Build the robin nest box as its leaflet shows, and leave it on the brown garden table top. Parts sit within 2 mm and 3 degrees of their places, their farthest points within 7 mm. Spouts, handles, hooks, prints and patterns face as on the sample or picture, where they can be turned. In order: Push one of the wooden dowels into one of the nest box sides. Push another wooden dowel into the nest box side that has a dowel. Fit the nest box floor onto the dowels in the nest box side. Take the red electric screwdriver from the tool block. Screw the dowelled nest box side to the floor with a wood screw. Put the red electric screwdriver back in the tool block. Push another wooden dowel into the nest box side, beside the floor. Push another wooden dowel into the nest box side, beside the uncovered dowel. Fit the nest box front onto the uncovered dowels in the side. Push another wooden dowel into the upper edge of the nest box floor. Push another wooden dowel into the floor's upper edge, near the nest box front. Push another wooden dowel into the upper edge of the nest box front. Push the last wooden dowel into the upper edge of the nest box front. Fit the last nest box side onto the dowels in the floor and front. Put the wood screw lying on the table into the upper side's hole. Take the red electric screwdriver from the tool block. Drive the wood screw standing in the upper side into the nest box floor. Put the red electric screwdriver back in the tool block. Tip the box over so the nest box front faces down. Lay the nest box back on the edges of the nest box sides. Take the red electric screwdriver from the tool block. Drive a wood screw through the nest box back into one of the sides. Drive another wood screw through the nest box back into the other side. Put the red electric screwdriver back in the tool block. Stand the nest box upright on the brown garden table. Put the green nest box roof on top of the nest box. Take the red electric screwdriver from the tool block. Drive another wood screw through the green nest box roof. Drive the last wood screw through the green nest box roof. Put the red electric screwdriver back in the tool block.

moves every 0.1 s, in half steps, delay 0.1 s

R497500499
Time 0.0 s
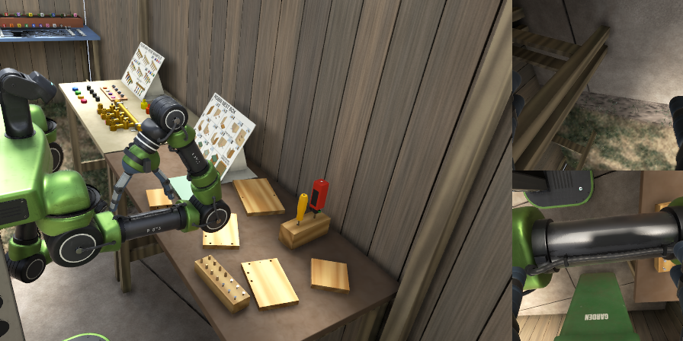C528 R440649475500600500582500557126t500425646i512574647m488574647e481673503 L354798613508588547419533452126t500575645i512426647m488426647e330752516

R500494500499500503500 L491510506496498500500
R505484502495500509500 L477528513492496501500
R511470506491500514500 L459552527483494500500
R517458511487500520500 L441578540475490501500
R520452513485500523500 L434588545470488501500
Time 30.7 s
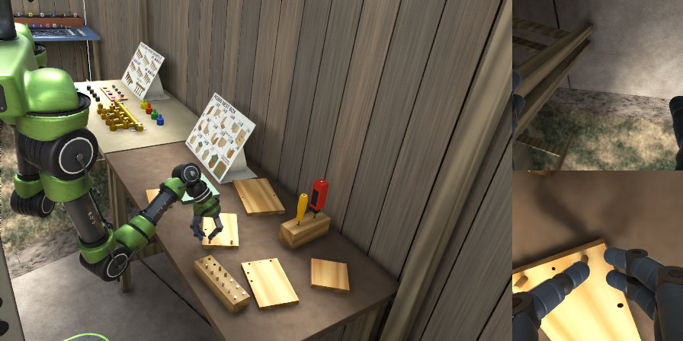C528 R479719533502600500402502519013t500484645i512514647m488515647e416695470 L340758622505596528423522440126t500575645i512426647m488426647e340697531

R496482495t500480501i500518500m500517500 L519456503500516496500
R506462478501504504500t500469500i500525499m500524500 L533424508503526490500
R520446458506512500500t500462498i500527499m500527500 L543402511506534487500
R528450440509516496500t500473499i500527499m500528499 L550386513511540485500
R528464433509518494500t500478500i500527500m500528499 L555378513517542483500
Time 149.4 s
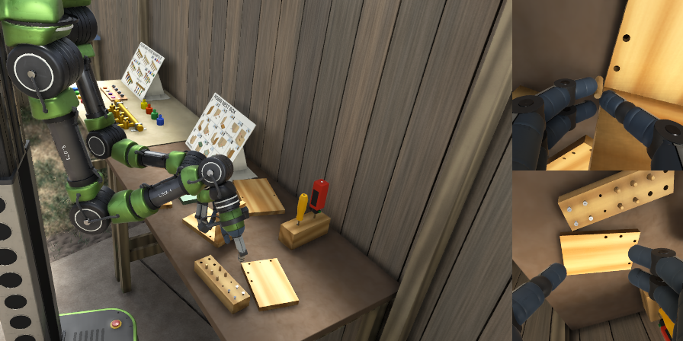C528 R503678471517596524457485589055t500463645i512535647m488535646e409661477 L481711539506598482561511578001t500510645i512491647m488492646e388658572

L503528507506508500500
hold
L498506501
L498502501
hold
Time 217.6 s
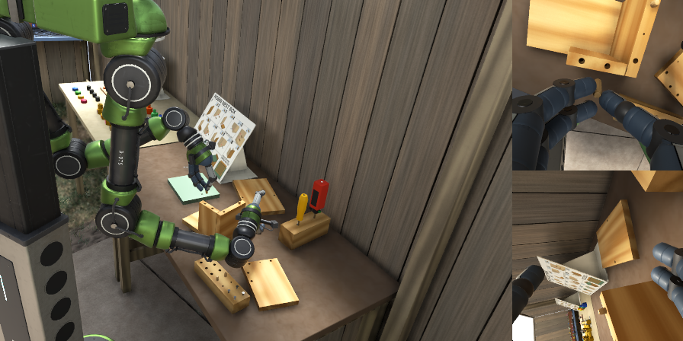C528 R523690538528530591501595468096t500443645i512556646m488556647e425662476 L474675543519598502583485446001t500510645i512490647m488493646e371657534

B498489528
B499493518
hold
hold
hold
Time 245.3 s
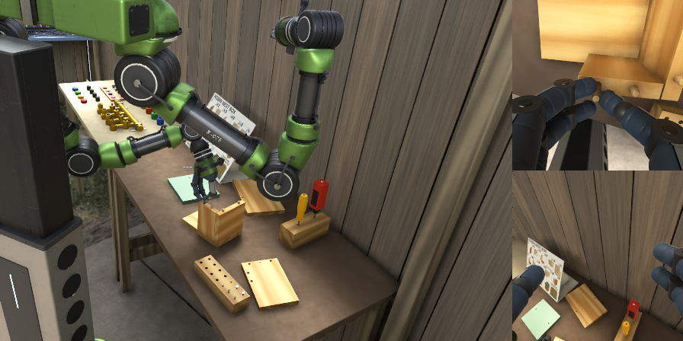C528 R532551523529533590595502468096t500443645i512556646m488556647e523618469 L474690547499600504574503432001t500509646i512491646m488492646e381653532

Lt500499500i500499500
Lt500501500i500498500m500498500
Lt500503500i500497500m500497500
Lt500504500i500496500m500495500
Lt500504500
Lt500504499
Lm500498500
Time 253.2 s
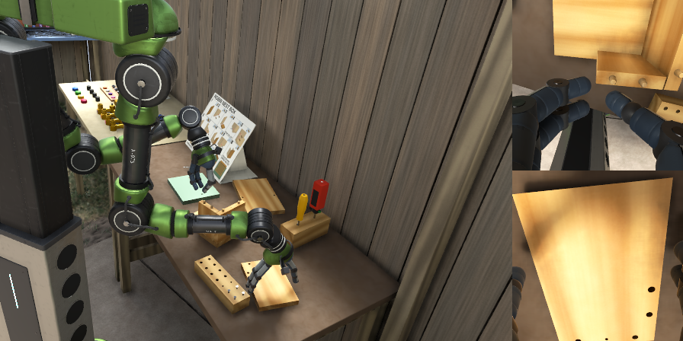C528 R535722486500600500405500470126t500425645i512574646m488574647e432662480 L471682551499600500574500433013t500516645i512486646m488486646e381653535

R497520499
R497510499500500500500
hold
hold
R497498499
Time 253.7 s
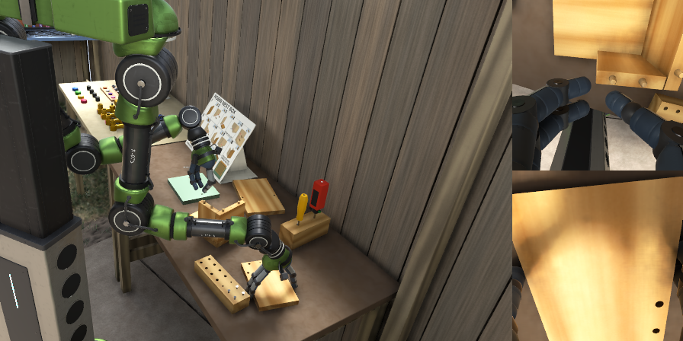C528 R535727486500600500405501470126t500425645i512574646m488574647e432662480 L471682551499600500574500433013t500516645i512486646m488486646e381653535

hold
Rt500505500i500495500m500496500
Rt500506500i500490500m500489500
Rt500505500i500495500m500496500
Rt500506502i500497501m500498501
Rt500521506i500488504m500489504
Rt500534505i500475505m500475505
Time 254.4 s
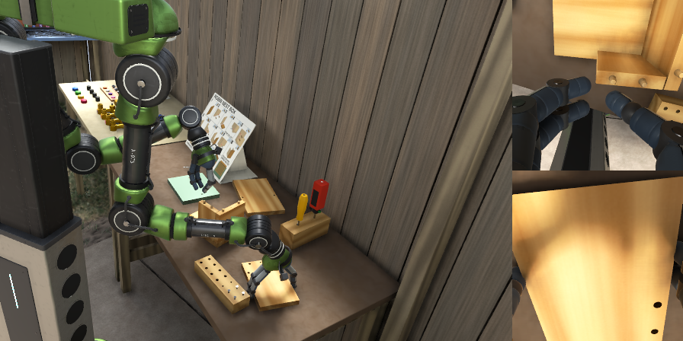C528 R535727486500600500405500470123t500429645i512569646m488570646e432662480 L471682551499600500574500433013t500516645i512486646m488486646e381653535

Rt500538504i500470505m500470505
Rt500537503i500468504m500469504
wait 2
R497484499 L494494502491496495500t500509500i500491500m500491500
R497468499 L489488504480492488500t500517500i500483500m500482500
R493438505503498501500 L482482509466486479500t500523500i500476500m500475500
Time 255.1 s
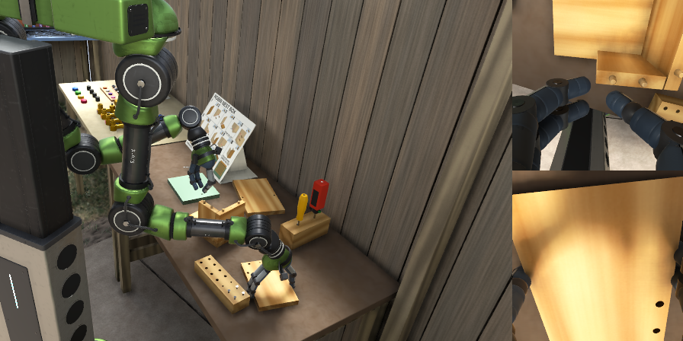C528 R535726486501600500405501470119t500433646i512569647m488569647e432662480 L471682551500600499574500433017t500518645i512484646m488484646e381653535

R487412511507494502500 L475476514455480473500t500526500i500473500m500473500
R473390530519484503500 L470472516446476467500t500527500i500472500m500473500
R460378546528476506500 L471470518441474465500t500527500i500472500m500473500
R446376560538468509500 L470470516439474464500t500527500i500473500m500473500
R439378569543462511500 L470470516438474462500t500518499i500482499
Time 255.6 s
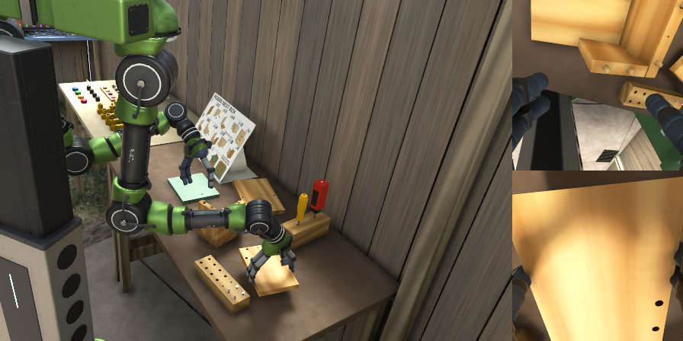C528 R532711489499600507407501464119t500433646i512569647m488569647e430662480 L468678553518594473579469447095t500557646i512444647m488445647e371656537

R435384575547458511500 L472470515438474462500
R433390580552456512500 L472470515438474462500
R429396586555454513500 L471472514439474464500m500499500
R426402589557454514500 L469472514439474464500
R423408593557452514500 L469474514439474464500
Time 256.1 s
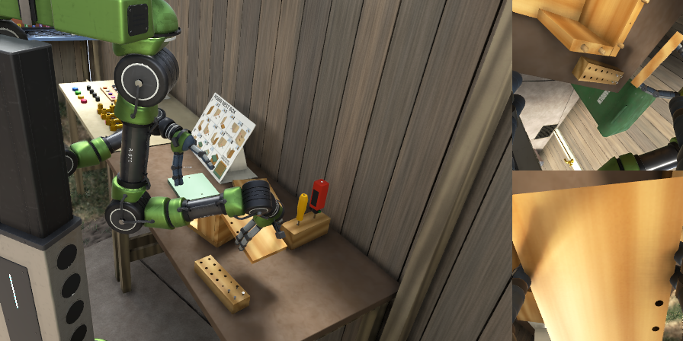C528 R520689504486593534419509442119t500433646i512569647m488569647e430662481 L464672555547569445573434480126t500575645i512427647m488426647e359660535

R423416595559450513500 L471474514438474462500
R421422595559450513500 L472474511438474462500
R422430597560450515500 L472474511436474463500
R422436597560450515500 L472474511437474465500
R423444599560450515500 L472474511439474464500
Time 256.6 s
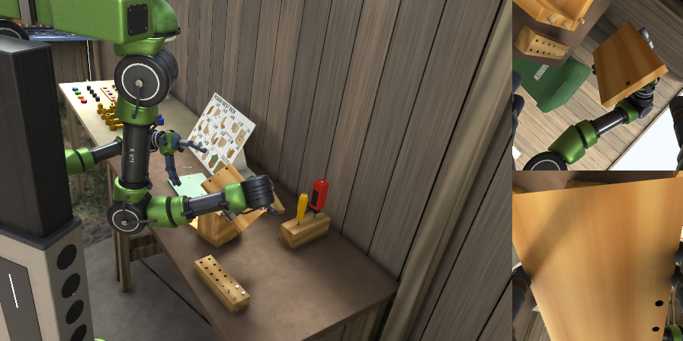C528 R504673523464574557439527426119t500433646i512569647m488569647e431662480 L459666557570529435554419522126t500575645i512427647m488426647e350662529

R421452600560450515500 L475476508444476468500
R421464600560450515500 L477480507450478472500
R421476600560450515500 L483484505461482477500
R423488599560450515500 L485488506469486482500
R429500592555456515500 L491492504480492488500
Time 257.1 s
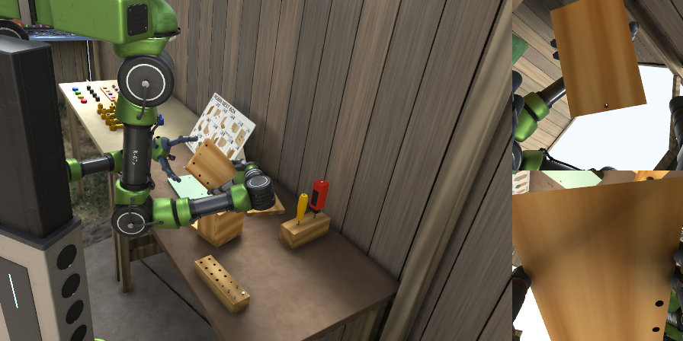C528 R489664542437546563461551423119t500433646i512569647m488569647e433662478 L455661559582490443531424557126t500575645i512427647m488426647e343663522

R438510582548462513500
R450514565539470511500
R461514550529478508500
R476510531517486506500
hold
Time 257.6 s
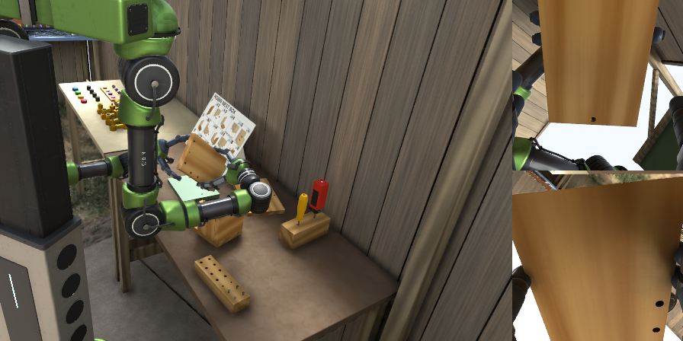C528 R477665556419522554475570434119t500433646i512569647m488569647e439663478 L454660560583481447525428564126t500575645i512427647m488426647e342663521

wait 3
R497498499t500535502i500467504m500468504
hold
L499498498
hold
hold
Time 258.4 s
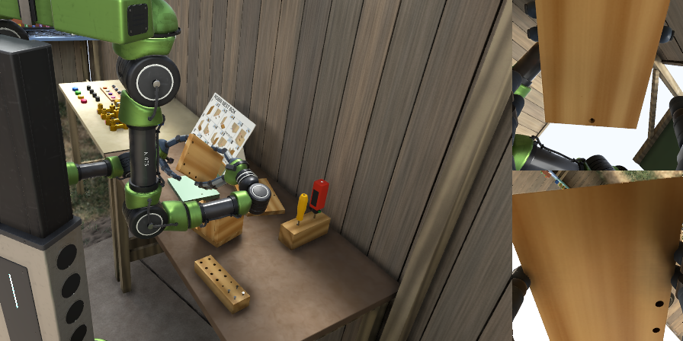C528 R475666559417519553475572436119t500433646i512569647m488569647e441663478 L454660560583481447525427564126t500575645i512427647m488426647e342663521

L512496487
L523494476499500498500
L536492466
L540490465
L540490469
L531490475
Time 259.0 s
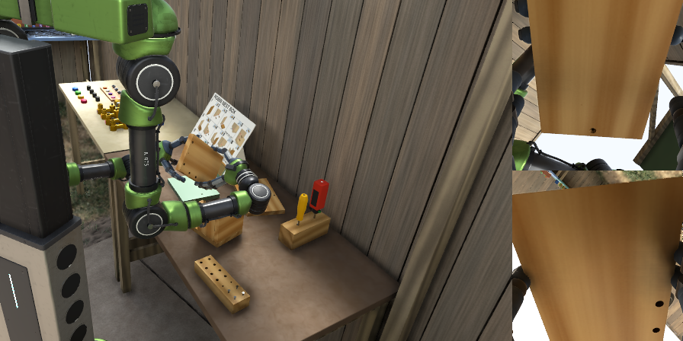C528 R475666559417519553475572436119t500433646i512569647m488569647e441663478 L459659556583481447524428564126t500575645i512427647m488426647e343663522

L524492480
L516494485
L509496490
hold
hold
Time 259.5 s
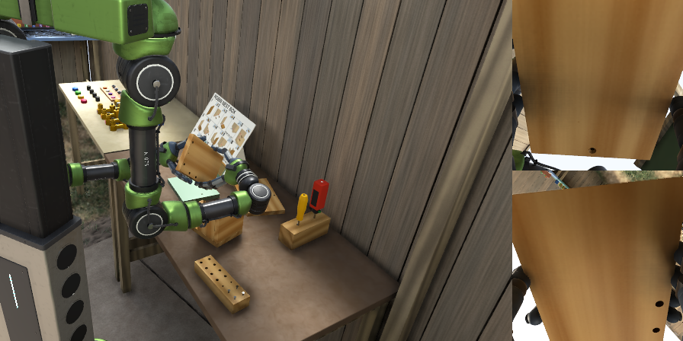C528 R475666559417519553475572436119t500433646i512569647m488569647e441663478 L464658553583481447524428564126t500575645i512427647m488426647e345663523

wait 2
Lt500495500i500505500m500509500
Lm500511500
Lt500495500i500505500m500504500
Lt500494502i500504501m500503501
Lt500479505i500514504m500514504
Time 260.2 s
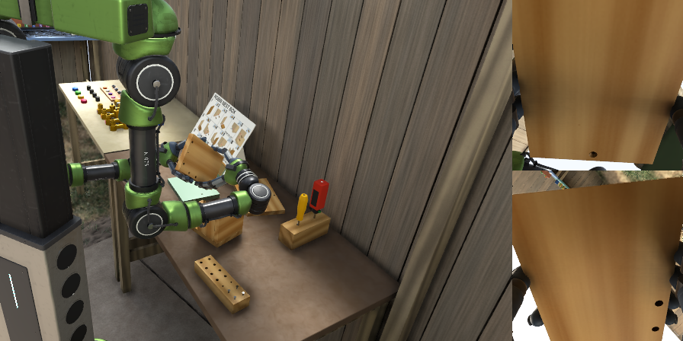C528 R475666559417519553475572436119t500433646i512569647m488569647e441663478 L465658553583481447524428564124t500572645i512431646m488431646e345663523

Lt500466505i500525505m500526505
Lt500462505i500529505m500530505
Lt500462503i500531504m500532504
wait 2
R497498499t500517504i500483504m500484504
Rt500499500i500500501m500500501
Rt500499500i500501500m500501500
Rt500498500i500502500m500502500
Rt500497500i500502500
Rt500494500m500501500
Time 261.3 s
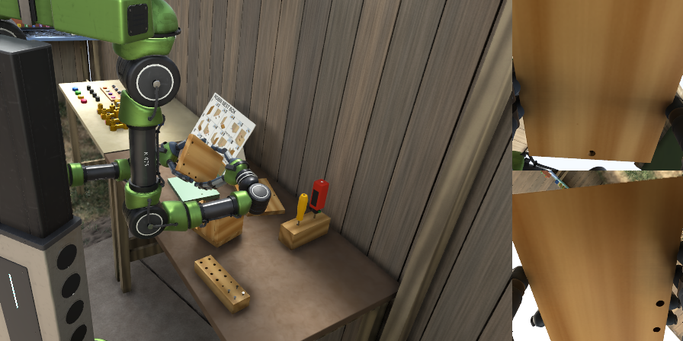C528 R475666559417518553475572436126t500430645i512573646m488573646e441663478 L465658553583481447524428564119t500568646i512431647m488432647e345663523

Ri500501501
Rt500498500
R508498493
R524494480i500499500m500500501
R543488468
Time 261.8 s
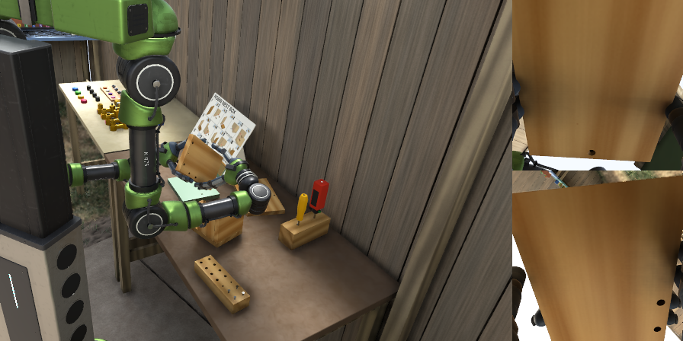C528 R475666558417518553475572436126t500425645i512575647m488574646e441663478 L465658553583481447524428565119t500568646i512431647m488432647e345663523

R557484458
R554486462
R537490473
R518494485
Rm500500499
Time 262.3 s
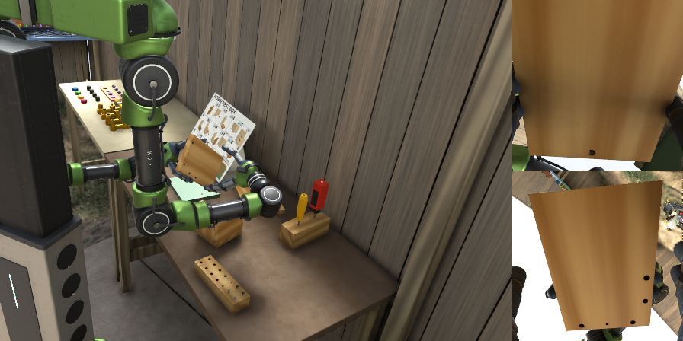C528 R485664553417518553475572436126t500425645i512574647m488574647e446663480 L465658553583481447524428565119t500568646i512431647m488432647e345663523

hold
hold
R513506490496502500500 L499500492512500497500
R532516479490508497500 L500504483525498497500
R559530464482514498500 L502510471545496493500
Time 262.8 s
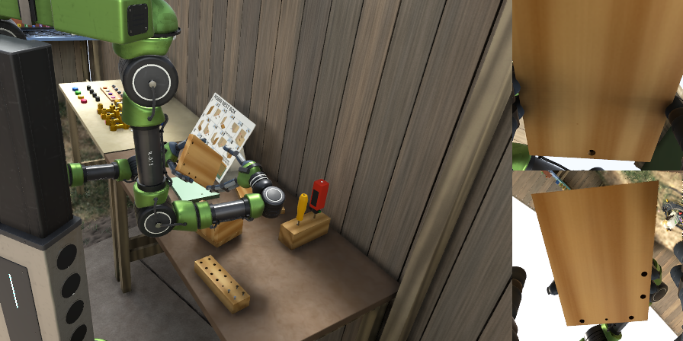C528 R486664552417519553475572435126t500425645i512574647m488574646e447663481 L465658552583481447524427564119t500568646i512431647m488432647e345663523

R577540450475518497500 L503514464558494490500
R591546443470522499500 L502516461568494486500
R599548440467524498500 L502518461573494484500
R591546443470522499500 L502518463574494482500
R581540449471520498500 L502516467576494479500
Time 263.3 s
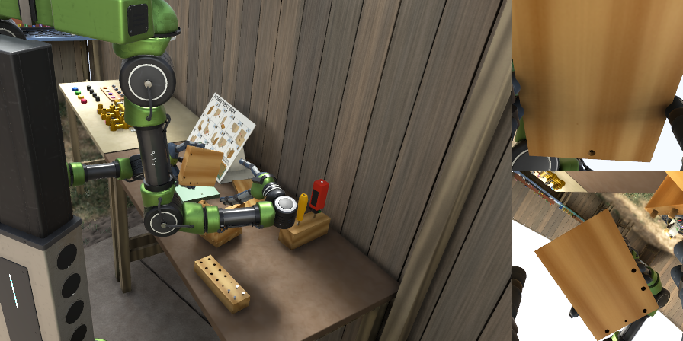C528 R501671544424528558468562428126t500425645i512574647m488574646e453662481 L466661546584496446518408535119t500568646i512431647m488432647e345663523

R564532460478516498500 L502514471575496477500
R548524468482512498500 L501514474575496477500
R529514480 L500512478574496475500
L499512481573496473500
L500510483573498471500
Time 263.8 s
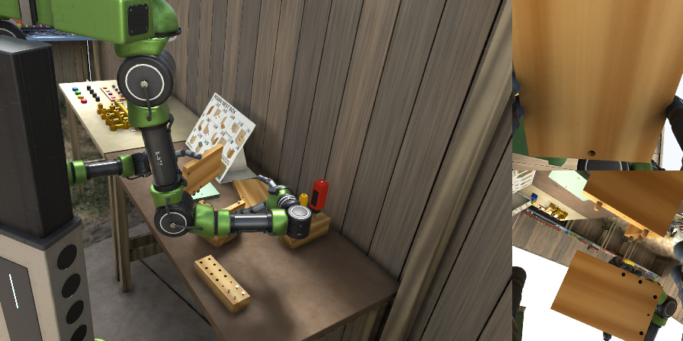C528 R514678537430537561460551424126t500425645i512574647m488574646e460661481 L467665541586511451505401486119t500568646i512431647m488432647e346663524

R499500498 L499508486573498471500
L499506487572500470500t500464503m500533504
L498504490572500470500
L499502492571502468500
L499500492571502468500
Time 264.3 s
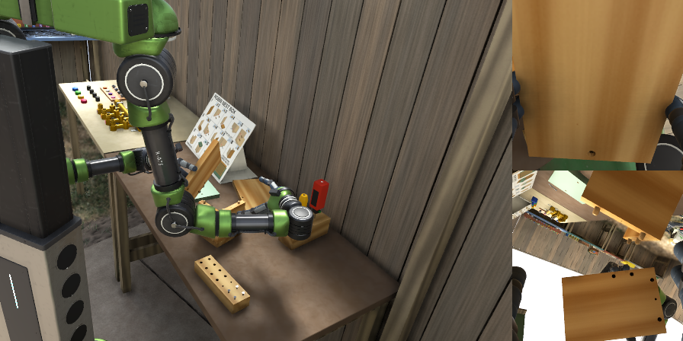C528 R515679536431538561460551424126t500425645i512574647m488574646e460661481 L467667539590517460489420441119t500568646i512431647m488432647e347662524

L498500494571504468500
L499500496571506468500
L497498497570508466500
L497496499570508466500
L497496499570510464500
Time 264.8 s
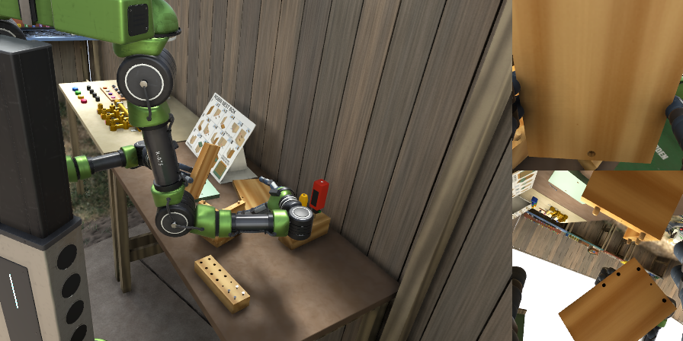C528 R515679536431538561460551424126t500425645i512574647m488574646e460661481 L468668538593516466474460412119t500568646i512431647m488432647e348662525

L496496500569510467500
L496496500569512467500
L494498500569514467500
L494498502569516467500
L495498504569518467500
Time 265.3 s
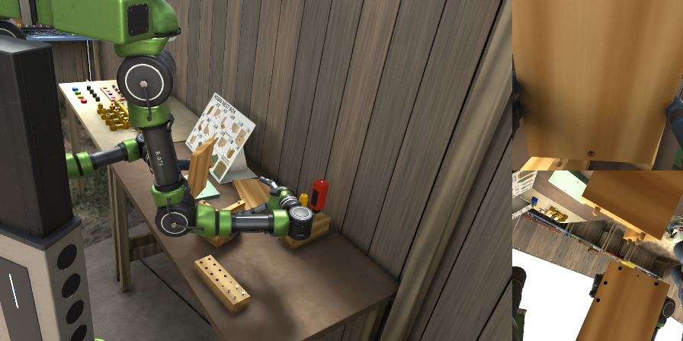C528 R515679536431538561460551424126t500425645i512574647m488574646e460661481 L468667538593511466465510407119t500568646i512432647m488432647e350662526

L495498504569520468500
L496498506569520468500
L496500506568522471500
L496502506564522473500
L496502506548518481500
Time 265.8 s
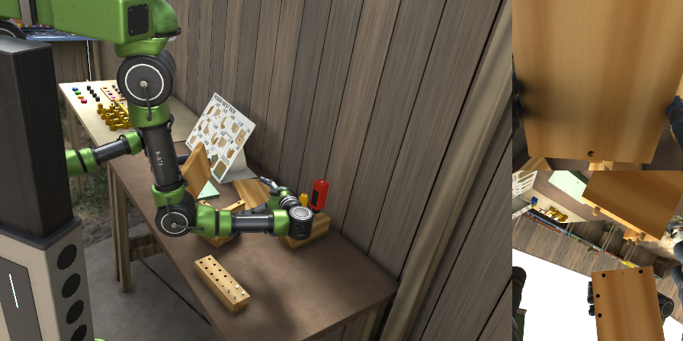C528 R515679536431538561460551424126t500425645i512574647m488574646e460661481 L467667539591510459461557428119t500568646i512432647m488432647e352662527

hold
hold
hold
hold
hold
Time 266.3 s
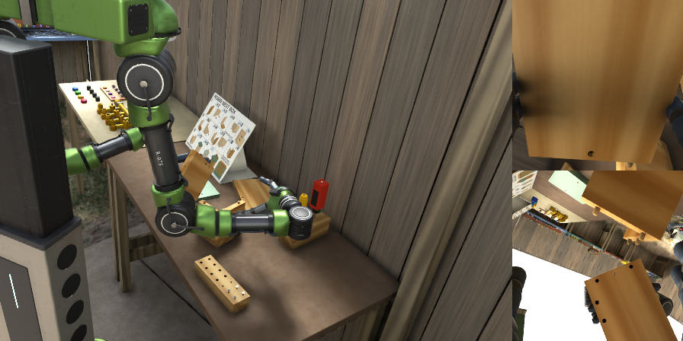C528 R515679536431538561460551424126t500425645i512574647m488574646e460661481 L467668540588512454461574445119t500568646i512432647m488432647e353662528

L496500501520508492500
L496504506539516485500
L496506512558524477500
L497508514564530477500
L498510516567532478500
L498512518568534482500
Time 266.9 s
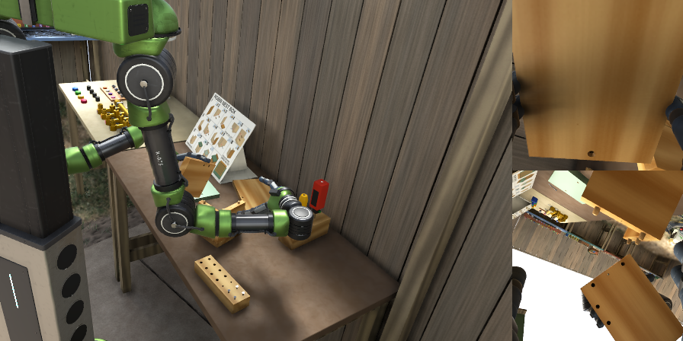C528 R515679536431538561460551424126t500425645i512574647m488574646e460661481 L467669541584516449464588469119t500568646i512432647m488432647e355661529

L499514520567534484500
L500514522567536484500
L501516523566538487500
L503516525567540489500
L504516526565542491500
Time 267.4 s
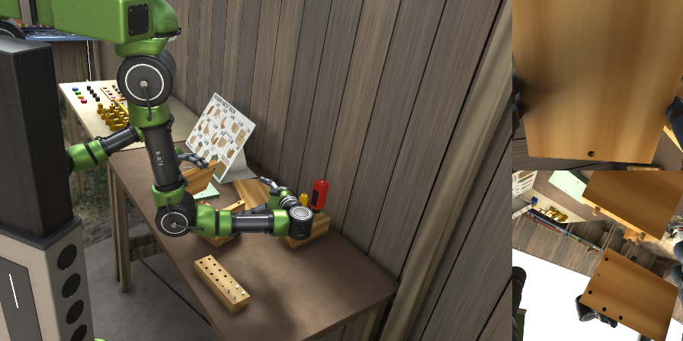C528 R515679536431538561460551424126t500425645i512574647m488574646e460661481 L467673545572535441473594523119t500568646i512432647m488432647e360660532

L507518528564542494500
L509516529563544497500
L511516528562546499500
L515514526563548501500
L517514526561548502500
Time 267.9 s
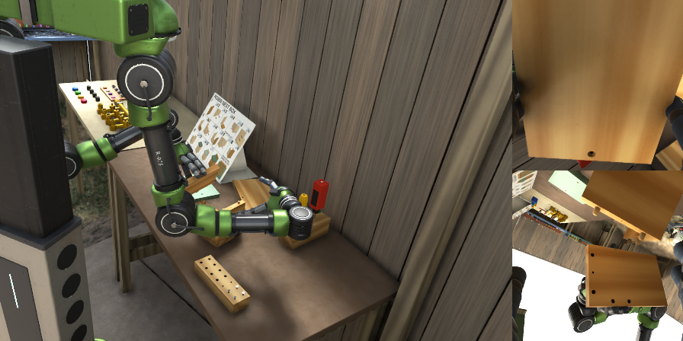C528 R515679536431538561460551424126t500425645i512574647m488574646e460661481 L468677550558557441487577562119t500568646i512432647m488432647e366659533

L520512524560550504500
L521510522559550507500
L524508518557552508500
L528506517558552510500
L533504513556554510500
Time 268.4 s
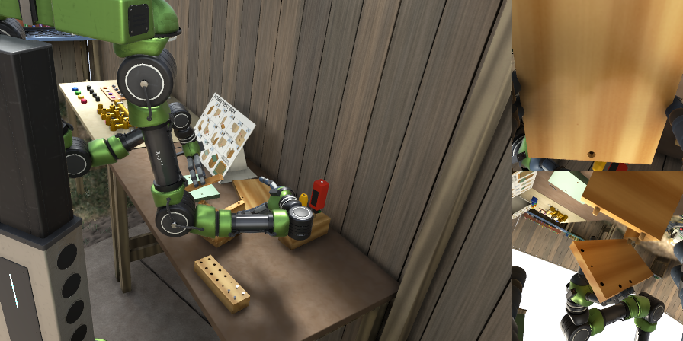C528 R515679536431538561460551423126t500425645i512574647m488574646e460661481 L472680555537580452511547588119t500568646i512432647m488432647e374656534

L537500507555554513500
L541496501553554514500
L545494495552556516500
L549490487552556516500
L551492482550556517500
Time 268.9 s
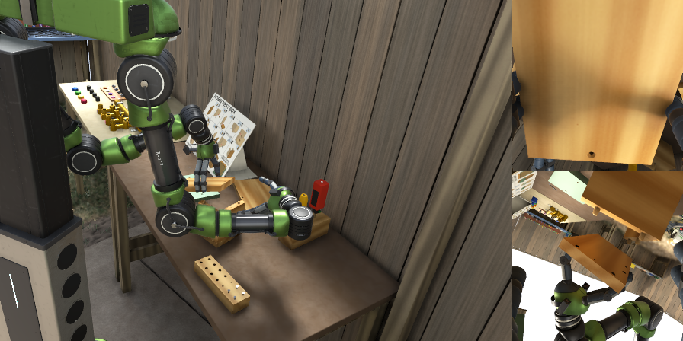C528 R515679536431538561460551423126t500425645i512574647m488574646e460661481 L479681558515596475541517590119t500568646i512432647m488432647e384652533

L545500478542548514500m500534503
L537514479532540511500
L522530485520524507500
L510540492
L501534497
